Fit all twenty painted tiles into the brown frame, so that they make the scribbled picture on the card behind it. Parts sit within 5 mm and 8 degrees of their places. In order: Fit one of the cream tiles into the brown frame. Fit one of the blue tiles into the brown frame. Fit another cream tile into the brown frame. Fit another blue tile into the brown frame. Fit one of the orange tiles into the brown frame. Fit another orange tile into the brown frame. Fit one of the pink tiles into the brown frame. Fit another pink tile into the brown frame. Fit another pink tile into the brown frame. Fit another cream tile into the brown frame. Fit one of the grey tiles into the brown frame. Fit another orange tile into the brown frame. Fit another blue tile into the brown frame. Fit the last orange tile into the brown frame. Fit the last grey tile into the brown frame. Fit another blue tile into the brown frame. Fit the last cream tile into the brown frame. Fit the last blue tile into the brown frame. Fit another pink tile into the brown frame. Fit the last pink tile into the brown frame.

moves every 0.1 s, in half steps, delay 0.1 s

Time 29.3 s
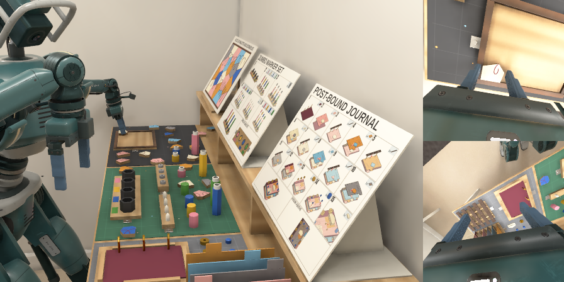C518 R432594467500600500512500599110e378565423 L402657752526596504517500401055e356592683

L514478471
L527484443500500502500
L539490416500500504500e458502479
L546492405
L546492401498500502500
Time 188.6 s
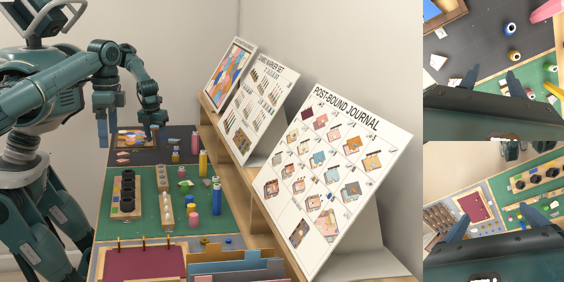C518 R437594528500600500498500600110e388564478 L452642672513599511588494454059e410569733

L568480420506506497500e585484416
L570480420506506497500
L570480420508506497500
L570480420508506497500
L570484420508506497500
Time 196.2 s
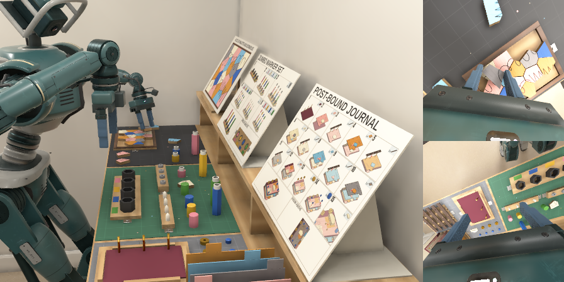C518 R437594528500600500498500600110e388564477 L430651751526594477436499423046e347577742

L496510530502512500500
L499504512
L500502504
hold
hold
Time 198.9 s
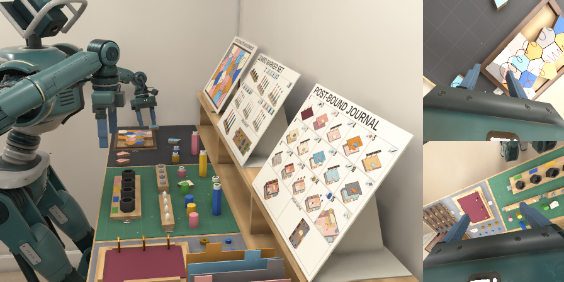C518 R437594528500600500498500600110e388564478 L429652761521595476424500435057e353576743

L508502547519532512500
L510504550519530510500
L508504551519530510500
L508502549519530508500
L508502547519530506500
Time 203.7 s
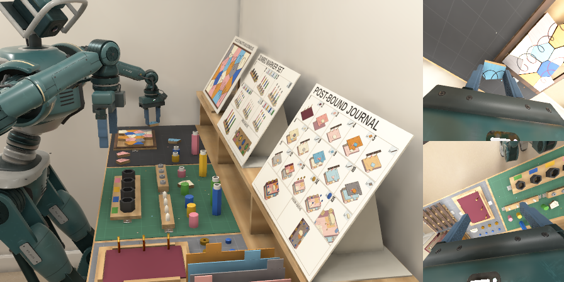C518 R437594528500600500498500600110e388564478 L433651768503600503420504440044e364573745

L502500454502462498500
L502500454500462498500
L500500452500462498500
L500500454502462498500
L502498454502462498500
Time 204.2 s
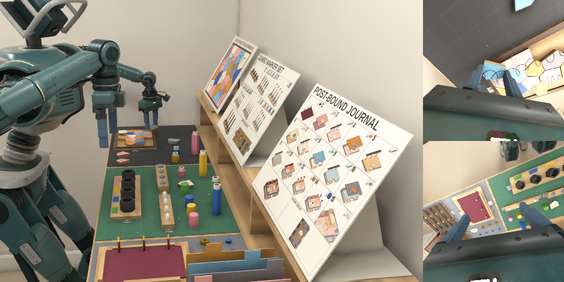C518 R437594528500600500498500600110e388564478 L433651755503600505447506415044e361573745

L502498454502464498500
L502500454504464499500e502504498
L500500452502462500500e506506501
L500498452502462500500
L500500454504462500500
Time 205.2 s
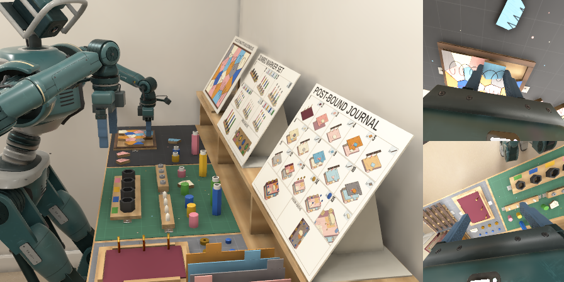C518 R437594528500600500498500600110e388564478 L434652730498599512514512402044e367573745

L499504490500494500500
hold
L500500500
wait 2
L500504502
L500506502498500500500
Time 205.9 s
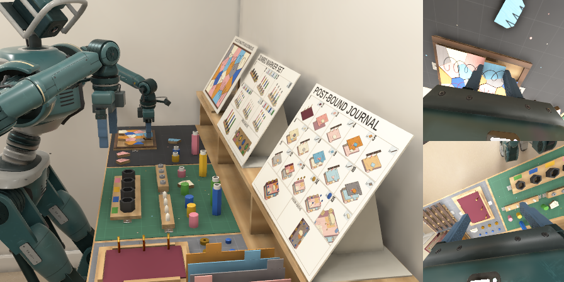C518 R437594528500600500498500600110e388564478 L434653728498599512519512402044e368573745

L500510500
L498510500
L500510500
L500510500
L500510500
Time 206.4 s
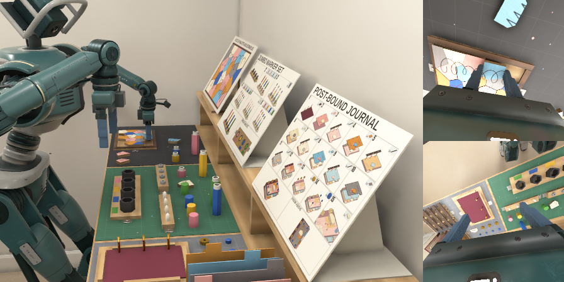C518 R437594528500600500498500600110e388564478 L434655728498599511519511402044e369573745

L500508500
L500506500
L500504500
hold
hold
L500502500500500500510
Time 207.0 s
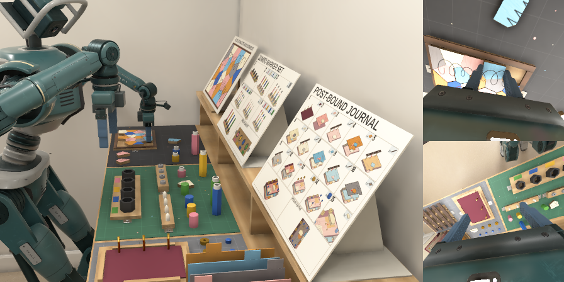C518 R437594528500600500498500600110e388564478 L434657728498599511519511402044e370573745

L500502500500500500507
hold
hold
hold
hold
L500490500
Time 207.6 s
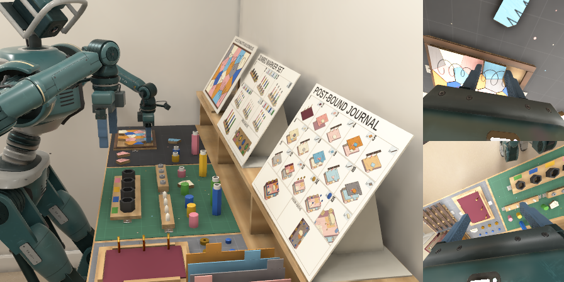C518 R437594528500600500498500600110e388564478 L434657728498599511519511402051e370573745

L500480498500500500509
L503482494
L506488487500504500500
L515486463498512500500
L526480439498520500500
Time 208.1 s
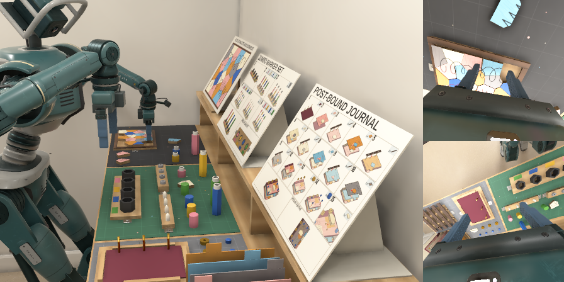C518 R437594528500600500498500600110e388564478 L435653726498599511516511402060e369573745

L536480418498528500500
L540482404498532500500e580488492
L540482400496532501500e589484485
Re496498500 L540482400496534501500e589484477
Re502508500 L538486402496534500500e590488473
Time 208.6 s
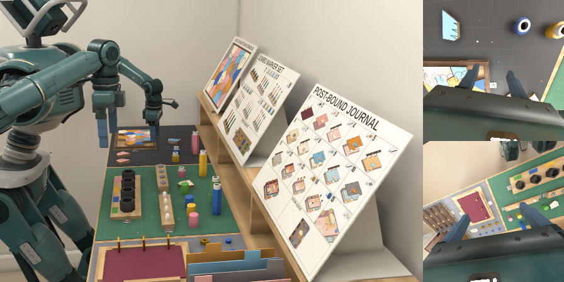C518 R437594528500600500498500600110e388563478 L445648701501600508488508401060e387571743

L538484402496532500500
L538486402496532501500
L540488404498532502500
L540490402498534500500
L540494402496532500500e578490435
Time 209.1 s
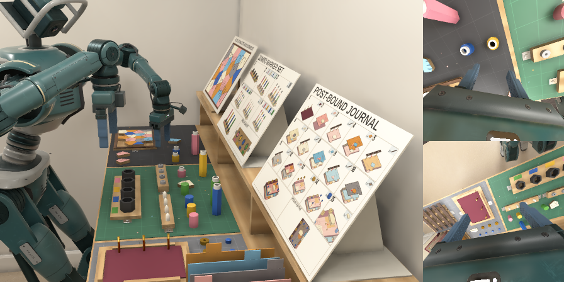C518 R437594528500600500498500600110e388564478 L456644674502600506458506410060e412568732

L532498419496526501500
L523498440498520502500
L520500448498518500500
L523500446498518500500
L529500427498524502500
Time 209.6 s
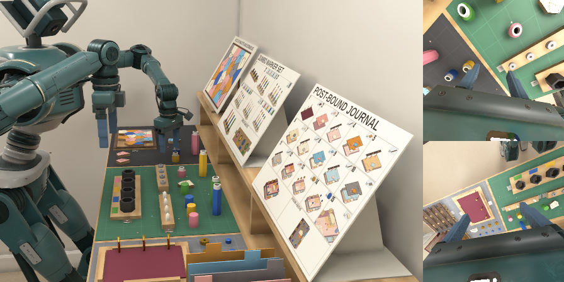C518 R437594528500600500498500600110e388564478 L464643654502600503438504422060e428567717

L537500408498530502500
L540502400498532502500
L538502402498532502500
L536504406498532502500
L535510412498530500500
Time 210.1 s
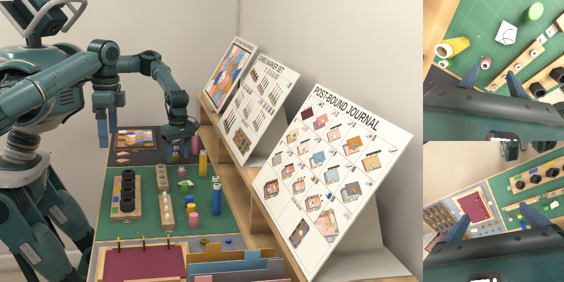C518 R437594528500600500498500600110e388564478 L475644629500600501418501442060e441570696

L526526433498524500500
L517540458498516500500
L510536481
L503524494
L500512500
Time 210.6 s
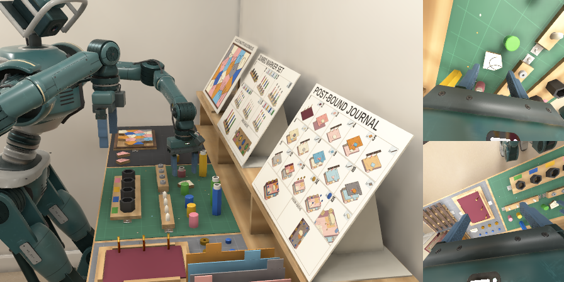C518 R437594528500600500498500600110e388564478 L480651616500600500410500456060e445576679

hold
hold
L500500500
L500502500
L500512500
L502524502
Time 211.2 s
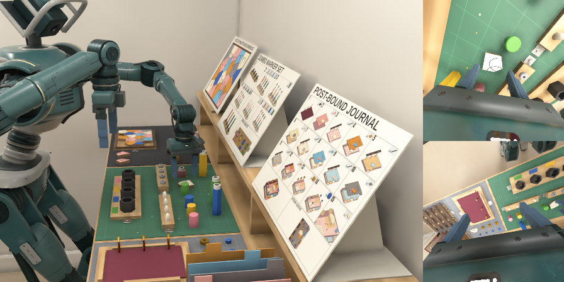C518 R437594528500600500498500600110e388564478 L480653616500600500410500456060e445577679

L502526502498502500500
L500522500
L500516500500500500500
L500512498
L500508500
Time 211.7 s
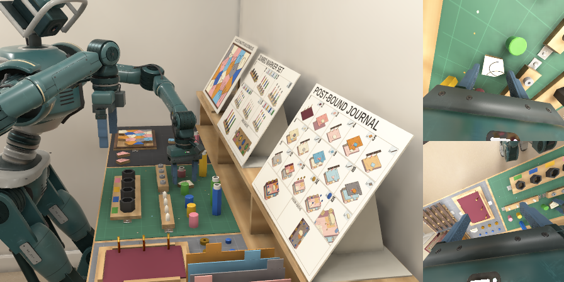C518 R437594528500600500498500600110e388564478 L480658616500600499410500456060e445580679

hold
hold
L500500500500500500493
hold
L500500500500500500493
L500500500500500500493
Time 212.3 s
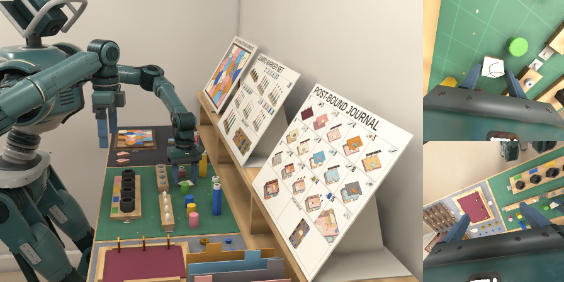C518 R437594528500600500498500600110e388564478 L480659616500600500410500456053e445581678

hold
L500500500500500500493
hold
L500500500500500500493
L500500500500500500504
L500494500
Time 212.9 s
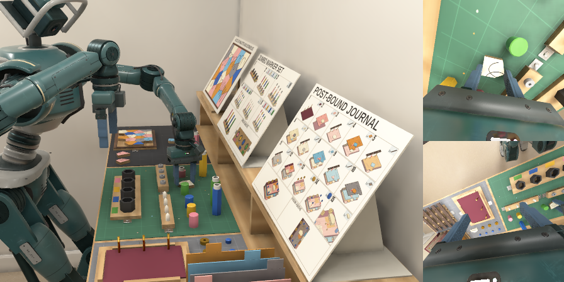C518 R437594528500600500498500600110e388564478 L480659616500600500410500456048e445581678

L500486500
L500478500e501482504
L500476500e501480504
L500476500
L500480500
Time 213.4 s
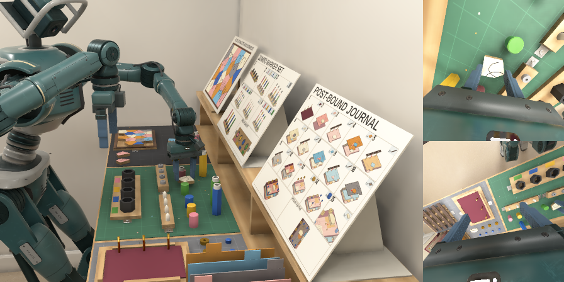C518 R437594528500600500498500600110e388564478 L480654616500600499410500456048e445578679

L500488500
hold
hold
hold
L500488500
L498476504
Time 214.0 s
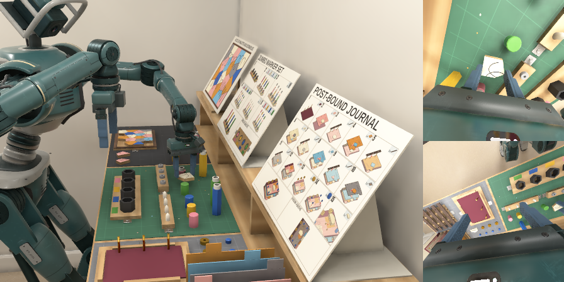C518 R437594528500600500498500600110e388564478 L480652616500600499410500456048e445576679

L492458519500502502500
L483448538
L472460565500504502500
L461482584500506504500
L458494594500508504500
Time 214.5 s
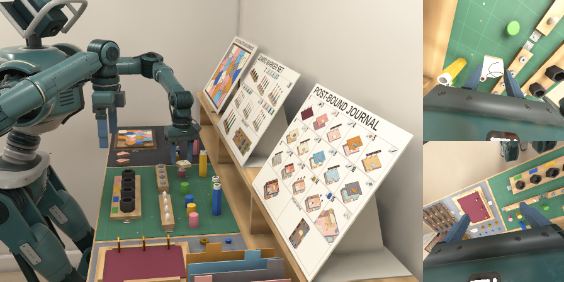C518 R437594528500600500498500600110e388564478 L476642625500600499409499458048e443570690

L458500596500508504500
L456500597500508504500
L456500599500508504500e443488584
L455500601500508504500e436490581
L455500601500508504500
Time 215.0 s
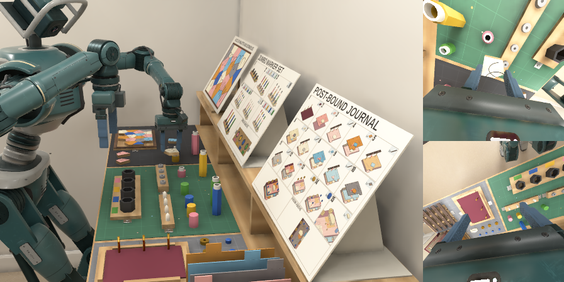C518 R437594528500600500498500600110e389565478 L464641651497600498406497465048e430568715

L455502601500508504500
L456504597500508504500
L458508596500506504500
L458514596501506504500
L458518596501508504500
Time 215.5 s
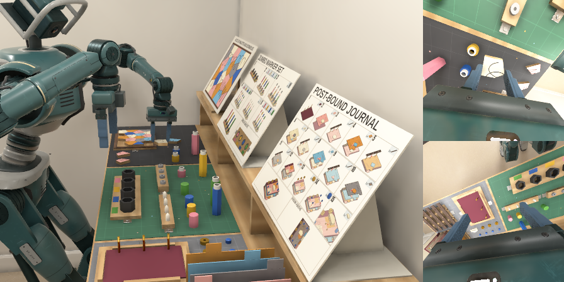C518 R437594528500600500498500600110e389565478 L452642679494600497404494472048e407569735

L458520596500508504500e413504534
L458522596500508502500
L460522596502508502500
L461524590501506504500
L464524582500506502500
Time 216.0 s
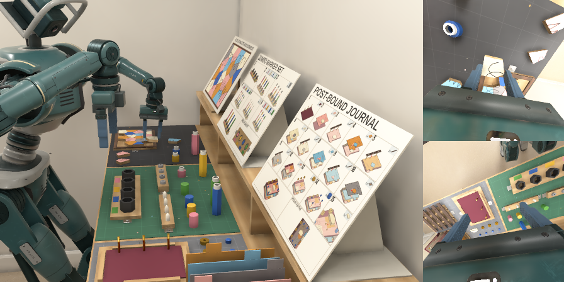C518 R436594528500600500498500600110e388564478 L440648705491600498403491479048e383571744

L475520555500504502500
L489512527
L497506510
hold
hold
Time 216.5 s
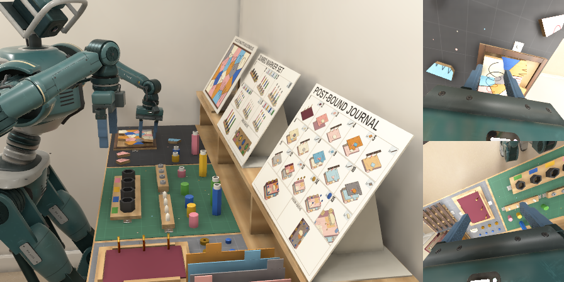C518 R437594528500600500498500600110e388564478 L434652719490599498402489482048e373573745

hold
L500504498500502498500
L500506496
L500510498
L500512500
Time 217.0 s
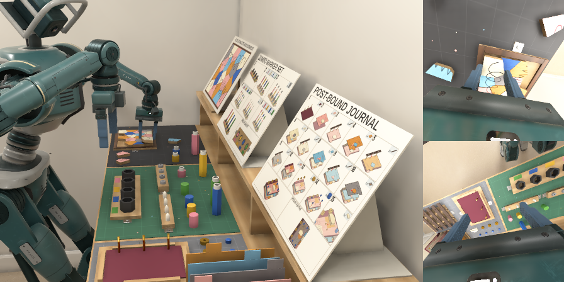C518 R437594528500600500498500600110e388564478 L434653718491600498402490483048e373573745

L500512500
L502510500
L502508500
L500506500
L498506500
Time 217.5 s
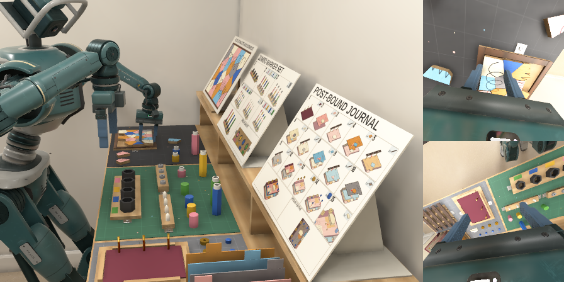C518 R437594528500600500498500600110e388564478 L434656718490600499402490483048e375573745

L500506500
hold
hold
L500502500500500500510
L500502500500500500507
hold
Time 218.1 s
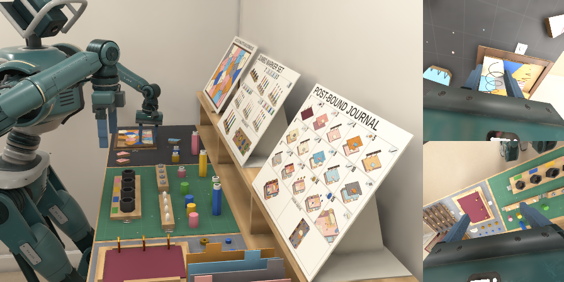C518 R437594528500600500498500600110e388564478 L434657718491600499402490483051e375573745

hold
hold
hold
L500490500
L502480500500500500510
L507480505500504498500
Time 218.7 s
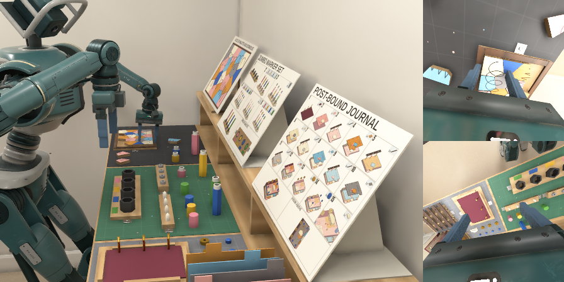C518 R437594528500600500498500600110e388564478 L434656718490600499402490483055e375573745

L515484510500512498500
L530490518500522498500
L545496526500532496500
L553498529499536494500
L551500528499536494500
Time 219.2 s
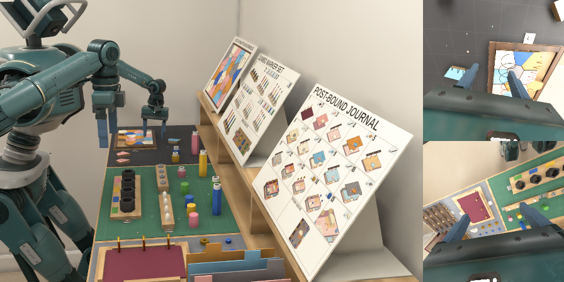C518 R437594528500600500498500600110e388564478 L442652723493600500400493503065e377573745

L551500528501538494500
L551498528500538496500
L553498529499536496500e537494494
L549500526497536496500e533492494
L539500523499530496500
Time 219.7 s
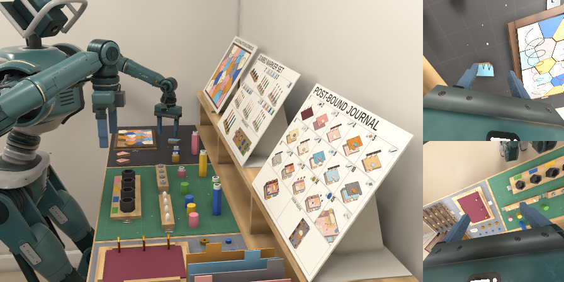C518 R437593528500600500498500600110e388564478 L456652731498600501407498537065e386572743

L526500515500520496500
L513500508
L504500502500502500500
hold
hold
